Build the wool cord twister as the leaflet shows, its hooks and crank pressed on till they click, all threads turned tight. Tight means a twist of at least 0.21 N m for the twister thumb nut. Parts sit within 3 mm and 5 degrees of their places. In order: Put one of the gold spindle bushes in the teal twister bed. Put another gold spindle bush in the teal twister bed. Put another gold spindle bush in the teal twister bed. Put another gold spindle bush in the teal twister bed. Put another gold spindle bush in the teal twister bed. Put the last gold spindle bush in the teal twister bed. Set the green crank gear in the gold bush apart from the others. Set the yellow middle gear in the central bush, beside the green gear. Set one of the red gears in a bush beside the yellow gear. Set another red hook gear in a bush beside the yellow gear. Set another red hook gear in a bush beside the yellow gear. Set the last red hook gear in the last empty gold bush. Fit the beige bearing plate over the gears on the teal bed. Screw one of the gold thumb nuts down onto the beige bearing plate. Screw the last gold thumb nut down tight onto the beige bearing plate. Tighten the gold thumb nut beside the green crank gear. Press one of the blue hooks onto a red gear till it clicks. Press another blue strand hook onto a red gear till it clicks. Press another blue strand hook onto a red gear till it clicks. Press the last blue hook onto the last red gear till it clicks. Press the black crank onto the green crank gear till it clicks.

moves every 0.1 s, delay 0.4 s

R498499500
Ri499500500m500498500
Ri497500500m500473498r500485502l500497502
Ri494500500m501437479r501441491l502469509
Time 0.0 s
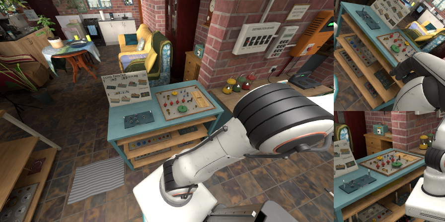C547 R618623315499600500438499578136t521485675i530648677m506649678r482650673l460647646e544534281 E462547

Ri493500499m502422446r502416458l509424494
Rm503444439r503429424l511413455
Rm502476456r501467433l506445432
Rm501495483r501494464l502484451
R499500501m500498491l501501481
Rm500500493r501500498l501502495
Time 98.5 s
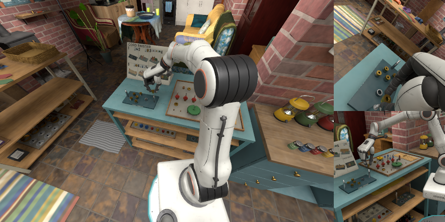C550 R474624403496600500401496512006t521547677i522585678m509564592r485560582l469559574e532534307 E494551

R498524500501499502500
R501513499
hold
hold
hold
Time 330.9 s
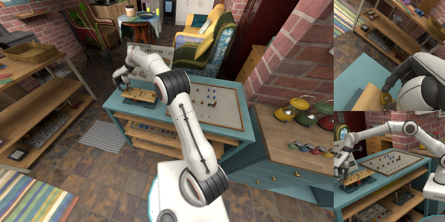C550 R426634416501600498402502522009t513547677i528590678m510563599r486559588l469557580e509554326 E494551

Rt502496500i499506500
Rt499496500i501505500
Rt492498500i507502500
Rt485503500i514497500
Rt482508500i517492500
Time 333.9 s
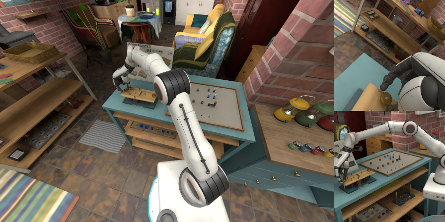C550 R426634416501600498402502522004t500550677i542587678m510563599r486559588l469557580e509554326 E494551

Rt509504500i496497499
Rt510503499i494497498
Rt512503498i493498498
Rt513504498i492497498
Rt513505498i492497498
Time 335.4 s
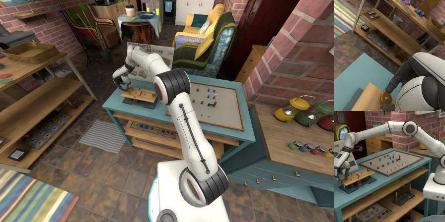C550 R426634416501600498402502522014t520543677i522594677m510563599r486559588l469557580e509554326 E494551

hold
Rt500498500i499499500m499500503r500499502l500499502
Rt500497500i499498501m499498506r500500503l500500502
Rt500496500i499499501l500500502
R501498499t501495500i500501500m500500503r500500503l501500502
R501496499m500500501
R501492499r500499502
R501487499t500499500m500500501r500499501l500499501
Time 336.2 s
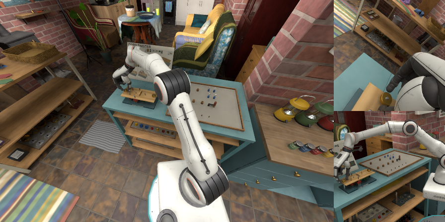C550 R426634416501600498402502522019t521539676i521596678m509561604r486559591l469557582e509554326 E494551

R501484499l500499501
R501482499
R501483499
R501485499l501500501
R501491499
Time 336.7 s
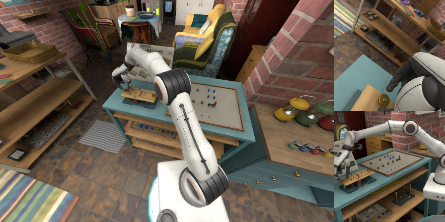C550 R426629416501600498402501522024t522535676i522598678m509562606r486558594l469556584e509553325 E494551

R502496499
hold
hold
hold
Rt500498500i500504501m500500501
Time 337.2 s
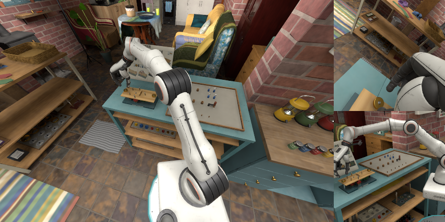C550 R426623416501600498402501522024t522535677i522598678m509562606r486557594l470556585e509553325 E494551

Rt499486503i501514503m499501517
Rt499469503i506534503m497523551
Rt500459500i506537500m498562567
Rt501465496i509533496m499574552
Rt501478496i507519496m503561521
Rm503533502
hold
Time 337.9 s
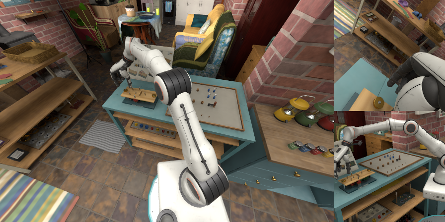C550 R426623416501600498402502522097t521499679i527635680m506600669r486557594l470556585e509553325 E494551

Rt500499500m500506499
hold
R501499499500498501500t500510502i501497501m500496500
R501501499501494502500t500516502i501491501m500491500
R502504499501491502500t500516501i500489500m500488500
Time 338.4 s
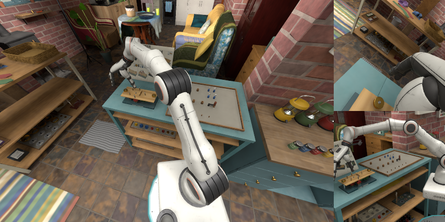C550 R426623416501600498402502522136t522484675i533647678m509648678r486557594l470556585e509553325 E494551

R503505498501490502500t499511500i500491499m500488500
R503504499501492502500t499510500i500492499m500488500
R502502499500495501500t500513500i500489500m500488500
Rt500513500i500488500m500488500
Rt500510500i500488500m500488500
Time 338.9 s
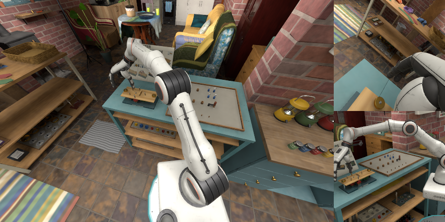C550 R426625416498600500400498508110t521503677i534634678m509635678r486557594l470556585e510555327 E494551

Rt500509500i500488500m500488500
Rt500509500i500488500m500488500
Rt500508500i500488500m500488500
Rt500508500i500488500m500488500
Rt500509500i500488500m500488500
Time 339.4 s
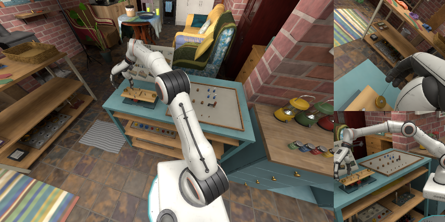C550 R426626416498600500400498505078t521518677i534617678m509617678r486557594l470556585e510556328 E494551

Rt500509500i500488500m500489500
Rt500510500i500495500m500495500
Rt500504500i500496500m500496500
Rt500504500
Rt500502499i500497499m500497499l500500499
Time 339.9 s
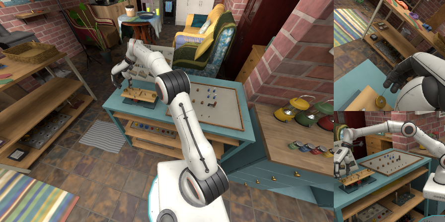C550 R426626416498600500400498505045t521532677i534598678m509598678r486557594l470556585e509556328 E494551

Rt500501500i500499500m500499500l500499500
Rt500501500
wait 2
Rl500501500
hold
R501505499
R501512499
R502516499
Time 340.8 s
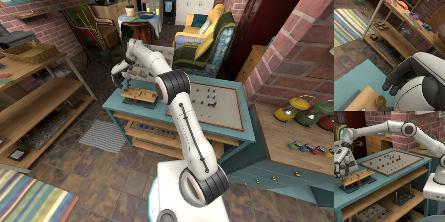C550 R426626416498600500400498505034t521539677i534594678m509594678r486557594l470555585e509556328 E494551

R502514499
R501508499
hold
hold
hold
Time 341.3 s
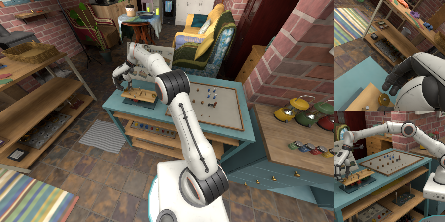C550 R426633416498600500400498505034t521539677i534594678m509594678r486557594l470556585e509556329 E494551

R501499500
R501500500
hold
R501500499
R501500499
R501500499
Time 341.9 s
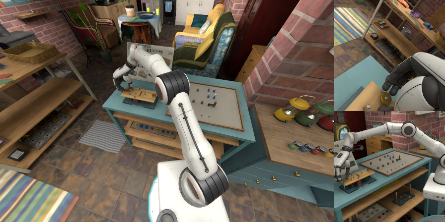C550 R426633416498600500400498505034t521539677i534594678m509594678r486557594l470556585e509557329 E494551

R501500499
R501500499
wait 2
R501498499
Rt500504500i500497500m500497500
Rt500506500i500495500m500495500
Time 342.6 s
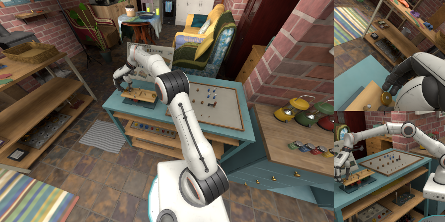C550 R426634416498600500400498505034t521539677i534594678m509594678r486557594l470556585e509557329 E494551

Ri500495500m500495500
Rt500505500i500494500m500499500
Rt500505500i500494500
R502499499t500501499i500499499m500498499
Rt501511497i499495498m500492498r500500498l501500498
Rt502519493i498490496m500488495r500500496l501500496
Rt502521493i498488496m500488495r500500496
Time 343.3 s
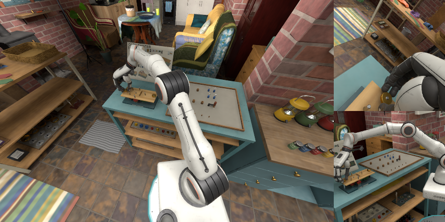C550 R426634416498600500400498505024t521545677i534588679m509591678r486557594l470556585e509557329 E494551

Rt502522493m499488495r500500496l501501496
Rr500500496l501501496
Rt502522493m499487495r500500496
Ri498488497r499501496l500501497
R501498499500501500500t502523492i498488496r499501496l500501497
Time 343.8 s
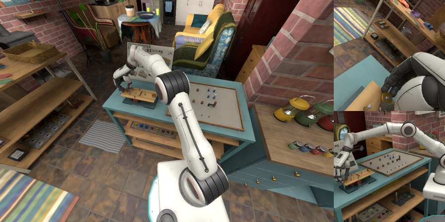C550 R426634416498600500400498505020t522547676i534587678m509590678r486557589l470556581e509557329 E494551

R501498499500504500500t502524492m500486495r499501496l500501497
R501498499500508501500i497488496r500501496l500501497
R501498499500510501500t502525491i497488496m500486494l500501497
R502498499501510500500t503526491m499485494r500502498l500501498
R502498499501509500500
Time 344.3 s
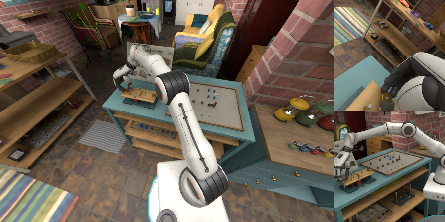C550 R426634416498600500400498508020t522547676i534586678m509590678r486558583l470558575e509556328 E494551

R501498499500509500500
R501498500500510500500t505526491i498488496m500484493r499502499
R502498500501510500500
R502498500501510500500
R501498499501510500500
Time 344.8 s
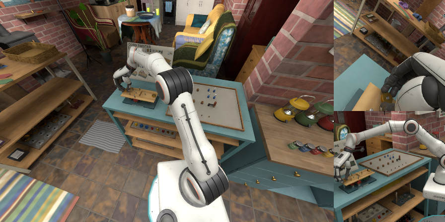C550 R426634416497600500403497524019t520548676i534586678m508590678r486560580l469559572e511551323 E494551

R501498499501510500500t508526491
R502498500500509500500
R502498500500506500500
hold
hold
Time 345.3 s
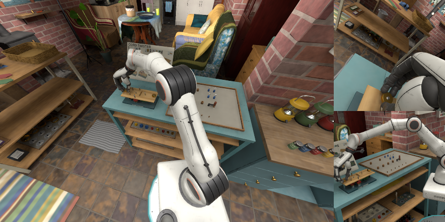C550 R426634416498600501410497543018t518548676i535585677m509591678r485561579l469559572e511547319 E494551

hold
R502498500501503500500t509526491m499482492
R502498500501507500500
R502498500500508500500
R501498500500508500500
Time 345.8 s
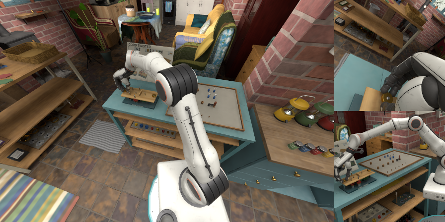C550 R426634416498600500412498548018t519548676i535585677m509591678r485561579l469559572e511546318 E494551

R501498499500508500500
R502498499501508500500t510526491i496489496
hold
hold
hold
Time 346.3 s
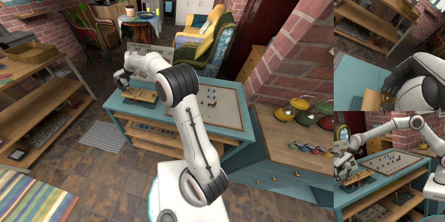C550 R426634415498600501418498558018t519548676i535585677m509591678r485561579l469559572e511544315 E494551

R501499499500500500500
hold
hold
hold
R501499499500500500500t511526491
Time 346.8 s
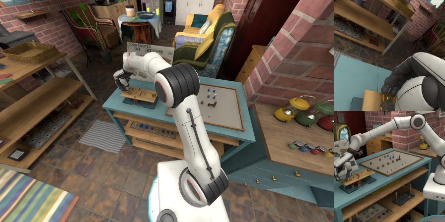C550 R426634415498600501420498560019t520548676i534585677m509591678r485561579l469559572e511543314 E494551

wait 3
Rt508519494i498492497m499487495
Rt502505499i499498500m500496499
Rt500499500i500501500m500501500r501500500l499500500
Rt500499500i500501500m500501500
Rt501498500i500502500m500502500
Rt501498500i500502500m500502500
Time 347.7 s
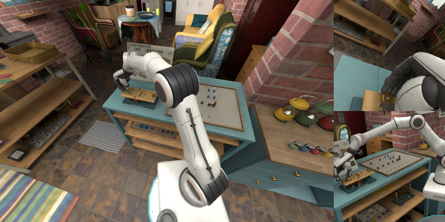C550 R426634415498600501420498559019t520548676i534586678m509591678r485561579l469559572e511544315 E494551

Rt501494500i500506500m500504500r499499502l501500502
Rt501494500i500506500m500503499r499499505l503496504
Rm500501499r499498505l501498504
Rm500498499r500498509l501498507
R501498499m500498500r500500506
R502496500500501500500r500500505l501500503
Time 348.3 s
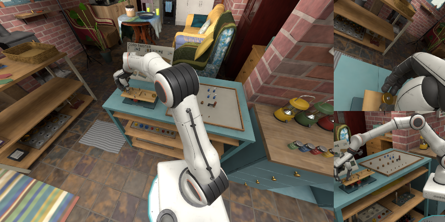C550 R426634415498600501420498560030t520542676i534591678m509596679r486560581l468559573e511544315 E494551

R502494500500502500500r500500503l501500502
R502490500l501500502
R502485499r500499502
R505479498501498500500r500499502l500500502
R509477497500496500500
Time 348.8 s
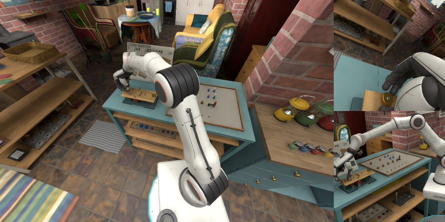C550 R426633415498600501421498561034t521539676i534594678m509595678r486559590l469556581e511543314 E494551

R519480495500493500500l500499502
R530488493500489500500
R539495490499486500500
R544498489499484500500
R544499489499483500500
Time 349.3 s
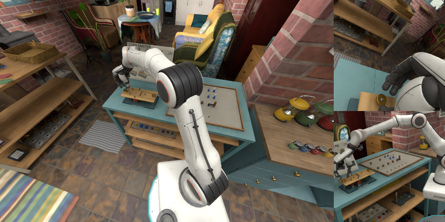C550 R429624415498600501418498558034t521539676i534594678m509594678r486557593l469556584e515540312 E494551

R543500489499482500500
R544501489499482499500
R543500489498483499500
R545499488498482499500
R545500488498483499500
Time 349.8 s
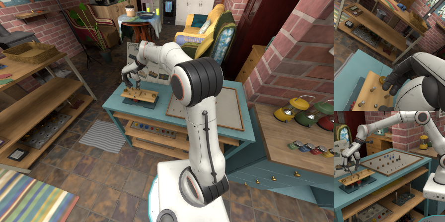C550 R452622409497600502404497529034t521539676i534594678m509594678r486557594l469555585e524536309 E494551

R542501490498486499500
R535503491498489499500
R523508494498493498500
R512512496498496498500
R505509498
